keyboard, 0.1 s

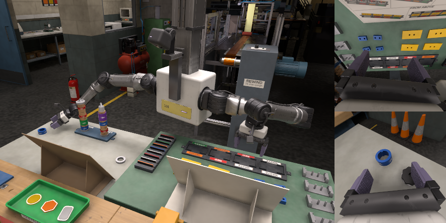R -808 814 1448, -82 44 -38, -42 0 91, 94. L 347 541 780, 0 100 0, -80 0 60, 94. Base. Camera 865, 1 44 90, 100 -2 0

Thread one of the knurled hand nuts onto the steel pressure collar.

R> a2 r2 w8 e2
